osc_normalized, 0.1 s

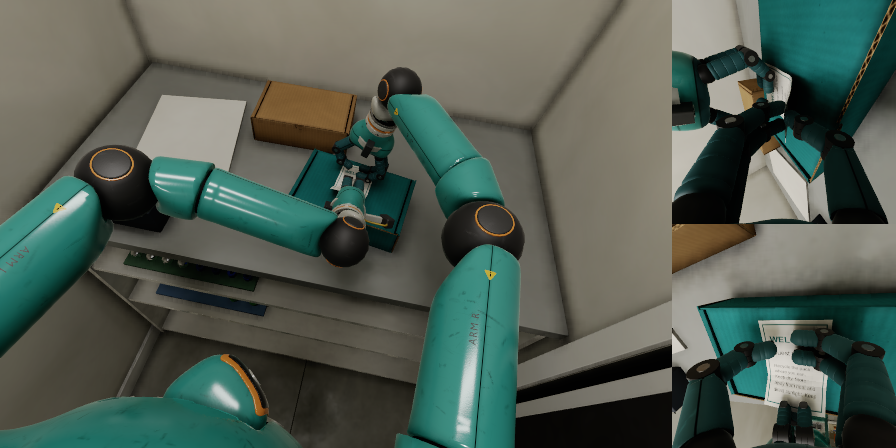R 647 -136 84, 6 23 -97, -20 -95 -24, 14, tips 0 -16 129, 12 15 131, -12 15 130. L 563 -134 107, 83 2 -55, -55 11 -83, 0, tips 0 7 145, 12 -5 146, -12 -4 147. Base. Camera 109 -133 667, 55 2 -83, 15 -99 7

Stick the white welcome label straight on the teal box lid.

[-0.001, 0.002, -0.016, 0.000, 0.000, 0.000, 0.79, 0.000, 0.000, 0.000, 0.000, 0.000, 0.000, 0.000, 0.000, 0.000, 0.000, 0.000, 0.000, 0.000, 0.000, 0.000, 1.00, 0.000, 0.000, 0.000, 0.000, 0.000, 0.000, 0.000, 0.000, 0.000, 0.000, 0.000, 0.000]
